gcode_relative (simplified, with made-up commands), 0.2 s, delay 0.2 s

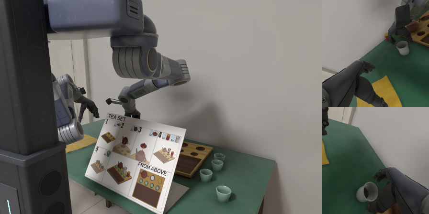R 526 92 94, 0 0 -100, 95 31 0, 69, tips 15 5 124, 24 89 125, 6 89 125, -10 40 66, -21 39 59. L 422 290 156, 0 0 -100, -98 17 0, 96, tips 15 12 123, 21 -106 124, 4 -106 125, -13 -107 122, -28 -104 102. Base. Camera -430 -507 470, 90 39 -22, 40 -92 0

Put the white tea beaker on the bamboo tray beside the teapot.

T1 G91 G1 X-0.1 Y0.3 Z-4.9
